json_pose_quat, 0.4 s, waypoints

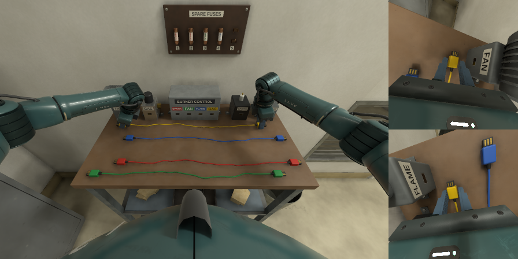R 594 -295 17, 7 -21 -97, -100 0 -7, 25. L 594 315 25, 20 52 -83, 97 0 24, 27. Base. Head 0 46. Camera 110 0 477, 70 0 -72, 0 -100 0
{"right": {"position": [0.594, -0.295, 0.017], "rotation": [0.050, 0.698, -0.707, 0.100], "gripper": 0.025}, "left": {"position": [0.594, 0.315, 0.025], "rotation": [0.106, -0.653, -0.699, -0.271], "gripper": 0.027}, "base": [0.000, 0.000, 0.000], "head": [0.000, 0.798]}

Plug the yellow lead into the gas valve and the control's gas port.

{"right": {"position": [0.567, -0.292, 0.019], "rotation": [0.103, 0.685, -0.702, 0.168]}, "left": {"position": [0.585, 0.317, 0.020], "rotation": [0.070, -0.683, -0.702, -0.186], "gripper": 0.025}}
